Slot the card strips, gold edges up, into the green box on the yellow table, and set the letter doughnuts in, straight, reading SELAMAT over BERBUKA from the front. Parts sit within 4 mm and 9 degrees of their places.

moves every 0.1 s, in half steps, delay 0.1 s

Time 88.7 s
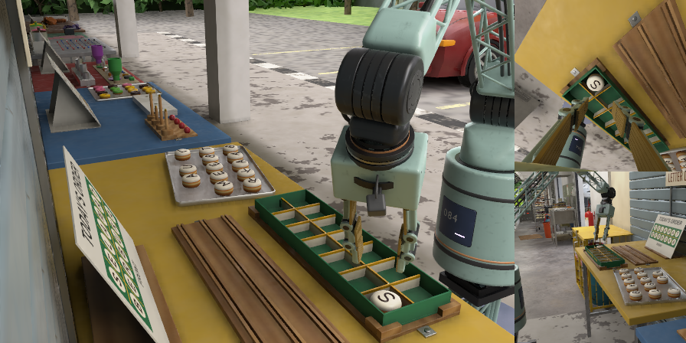C521 R550603432518591537409500542061e596467482

R446498599501524498500
R446500599501526498500
R447498600503526500500
R447500597502524501500
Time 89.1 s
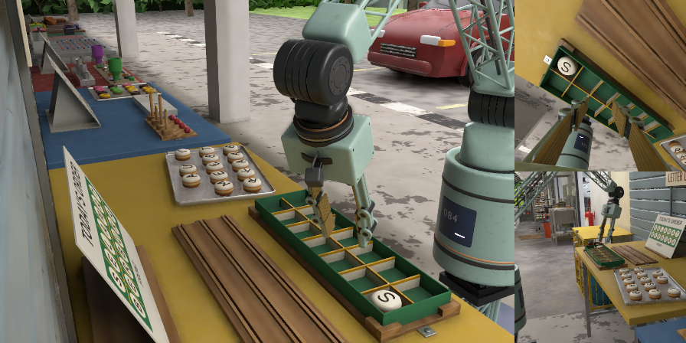C521 R539602453525591533419501559061e587462496

R447502597502524501500
R447498600503524500500
R447498597503524500500
R449500596502524501500
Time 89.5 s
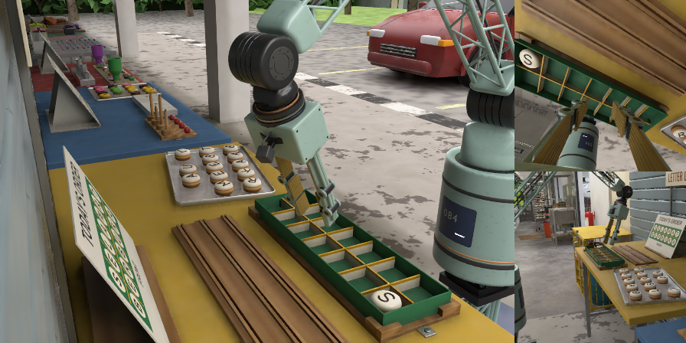C521 R527602475532591527432501573061e578459510

R447500597502524501500
R446500599502524501500
R447500597504524501500
R449500599504524501500
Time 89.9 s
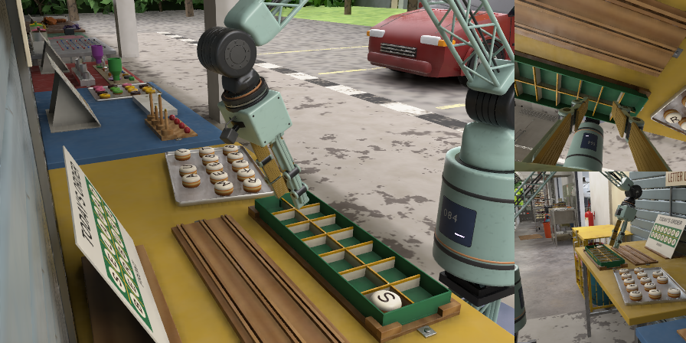C521 R515602496537591520448502585061e570458525

R447502597502522501500
R447500597502522501500
R447500597502524501500
R449502599503524500500
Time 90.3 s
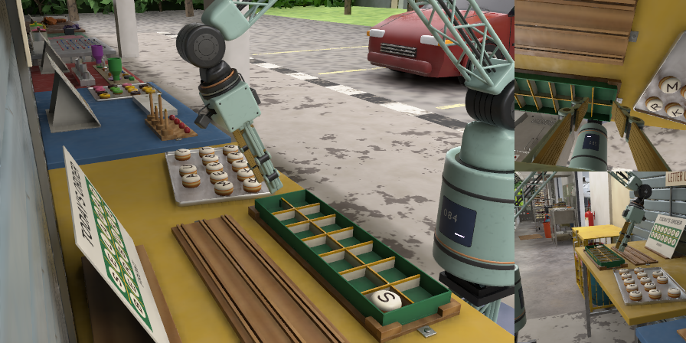C521 R504602517540591513464502593061e562459540

R449502599504524501500
R446504596503524503500
R447510597502524501500
R449518596502524501500
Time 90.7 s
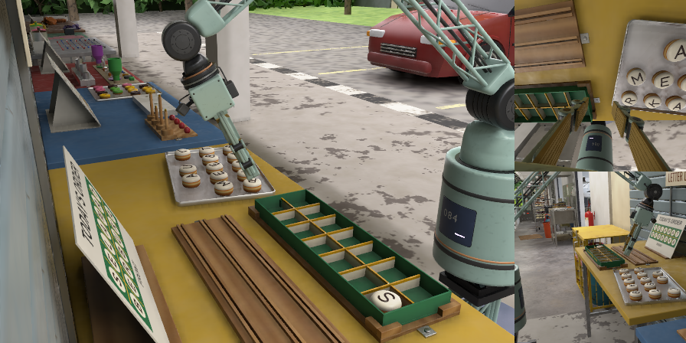C521 R492602539542591506483501599061e554462555

R449524596502522501500
R450526594503522503500
R450526591503522503500
R455524585502522501500
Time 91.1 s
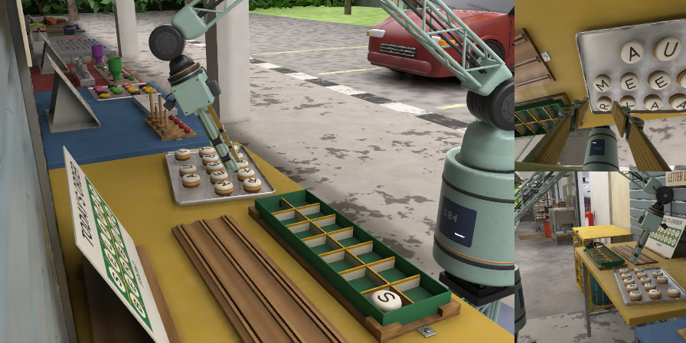C521 R481607560543590498502501600061e546469570

R465524568502516501500
R478522544503510503500
R489514519503504503500
R496508505
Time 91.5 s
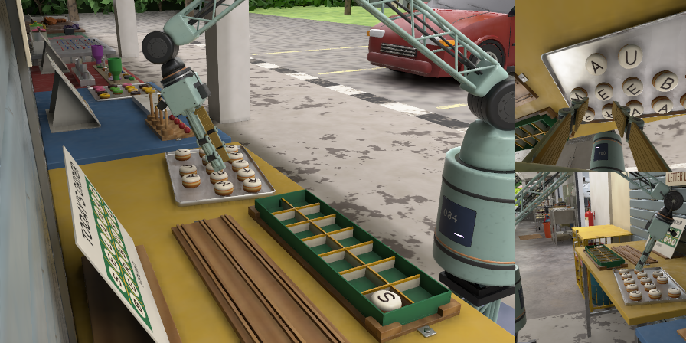C521 R473612575543590492515501599061e540476581

R498506499
hold
hold
hold
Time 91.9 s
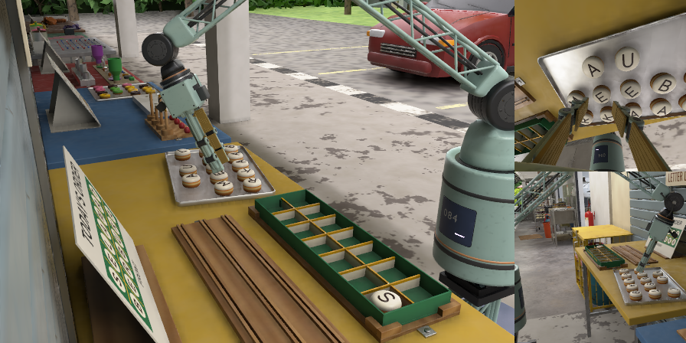C521 R473613576542591493515501599061e539477581

R503510500
R502520501502502501500
R500524500
R500522500
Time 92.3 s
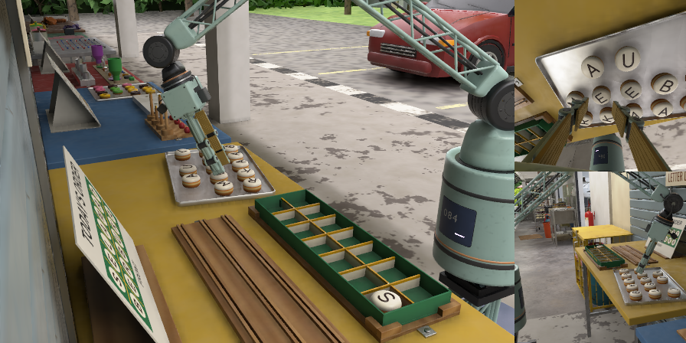C521 R473615576542591493516500599061e539477581

R500518500
R500512500
hold
R500502500
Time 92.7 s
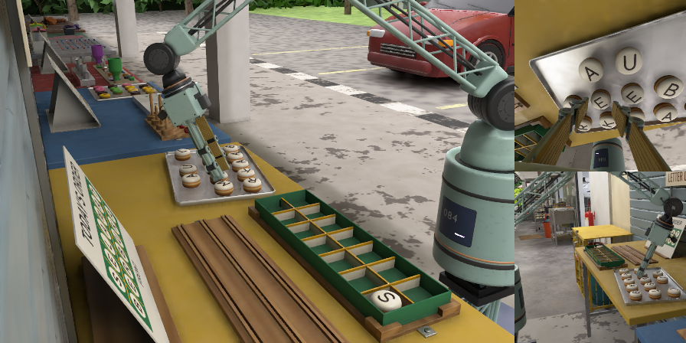C521 R473619576541591493516500599061e538479581

R500500500500500500487
hold
hold
hold
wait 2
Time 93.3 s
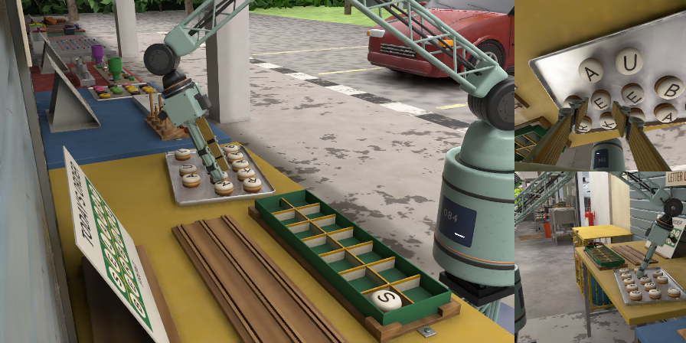C521 R473619576541591493516500599061e538479581

hold
hold
hold
hold
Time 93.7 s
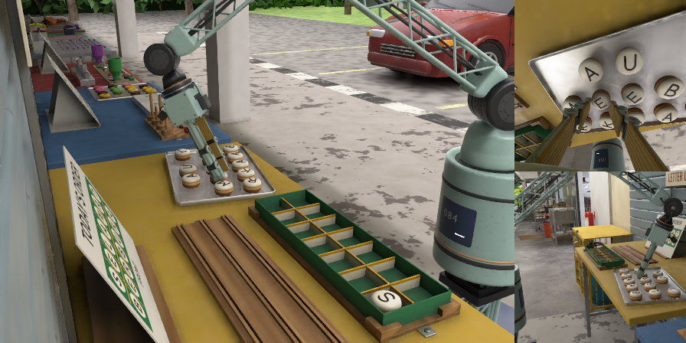C521 R473619576541591493516500599048e538479581

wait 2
R500496500
R500494500
R500494500
hold
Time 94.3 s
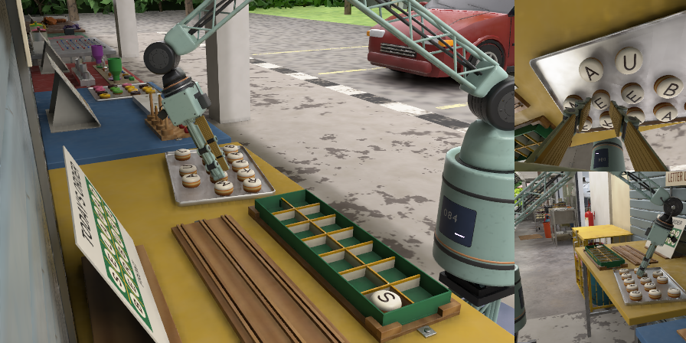C521 R473619576541591493516500599048e538479581

hold
R500484500
R500468500
R504450495
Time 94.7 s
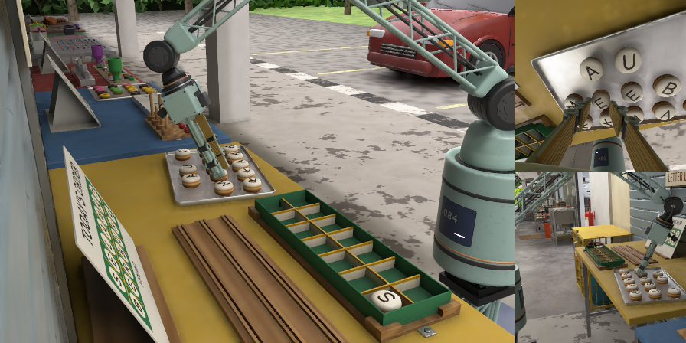C521 R473616576541591493516500599048e538478581

R509444484
R521452460500502500500
R534468437
R545486417501504498500
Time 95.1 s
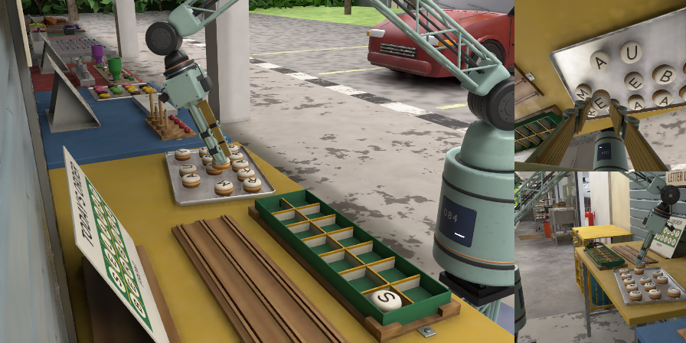C521 R476606570540591493517500599048e544471578

R550492406500504497500
R553498403498504499500
R554500401498504499500
R554498401498506499500
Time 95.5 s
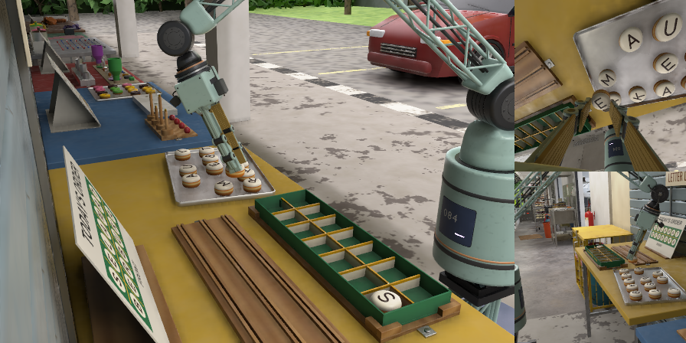C521 R487605550540591493519499598048e551464568

R551500401
R553500403497504497500
R553500400497506497500
R553498400
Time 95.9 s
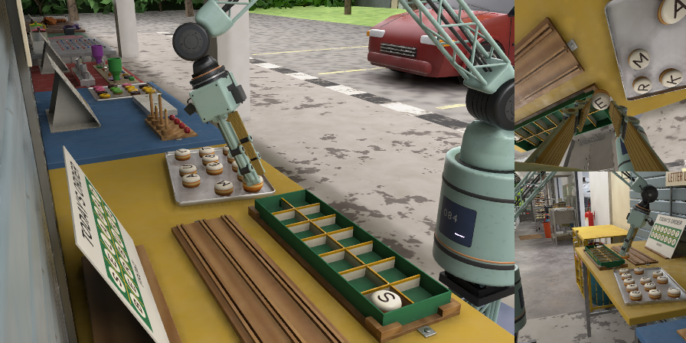C521 R499605528540591492523499597048e557459557

R551498401497504500500
R551500401496506499500
R554500401496506499500
R554500401497506497500
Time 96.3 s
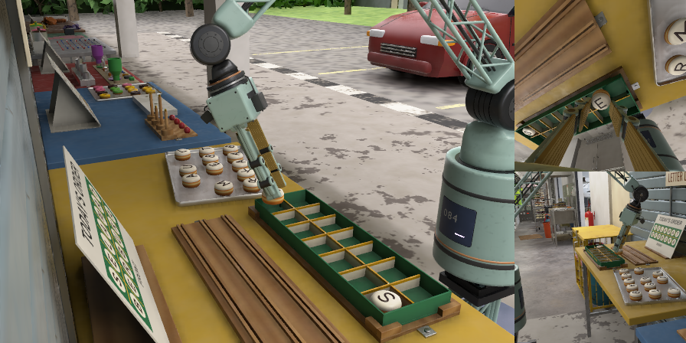C521 R511604506540591490526499597048e564455546

R553500400
R551500401497504500500
R554500401497506500500
R554498401496506499500
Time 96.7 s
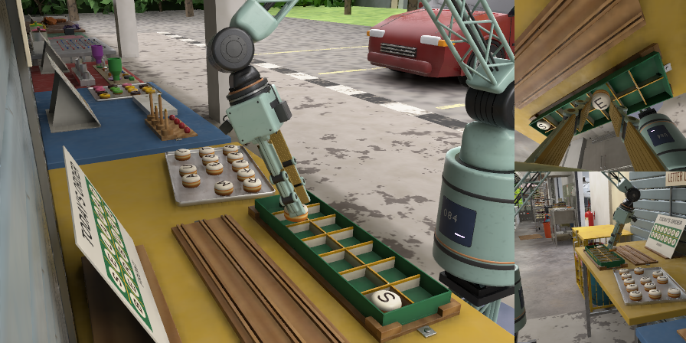C521 R523604485540591490528498596048e571453534

R551500399496506499500
R553500400
R553502400496504499500
R551504401496506499500
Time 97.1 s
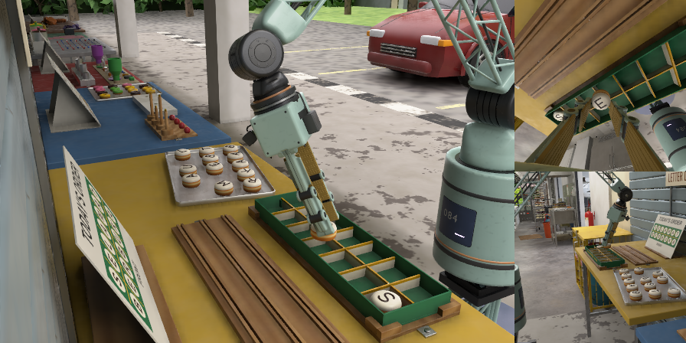C521 R534604463539591489531498595048e578452523

R553506403496506499500
R546508413496506499500
R536510428
R522508453
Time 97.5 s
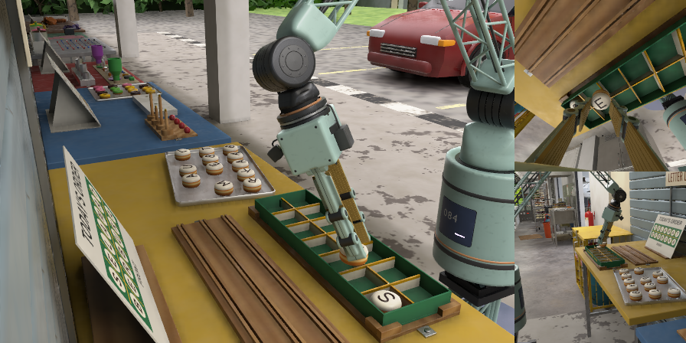C521 R545606444539591487534499594048e583454512

R511508475
hold
R500504500498502499500
hold
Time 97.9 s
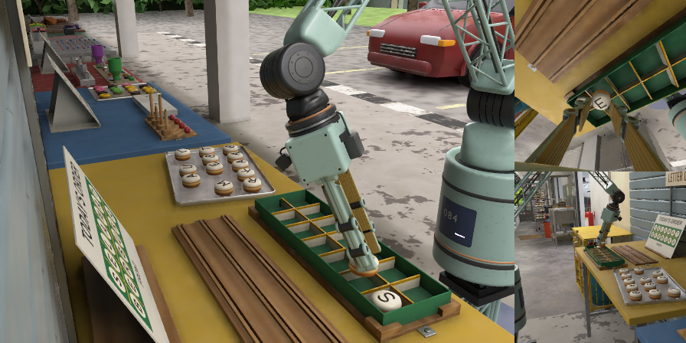C521 R547607439539591486535499594048e584455509

hold
hold
R497512500497500500500
R497524500
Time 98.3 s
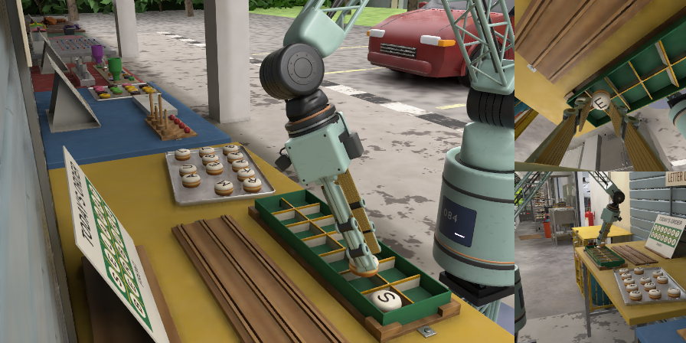C521 R547608439539591485535500594048e584455509

R497532500
R500532500
R500528500
R500522500
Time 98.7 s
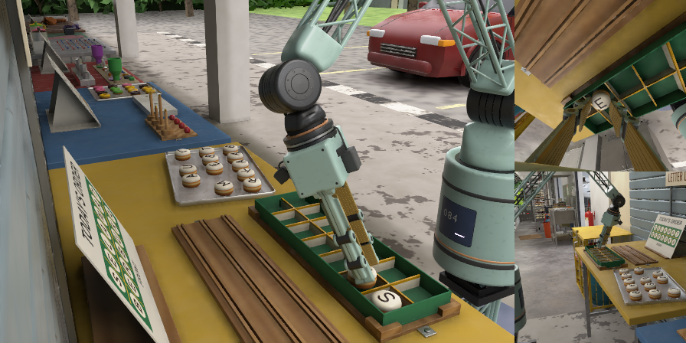C521 R547614439540590485535500594048e581458508

R500512500
R500506500
hold
R500502500
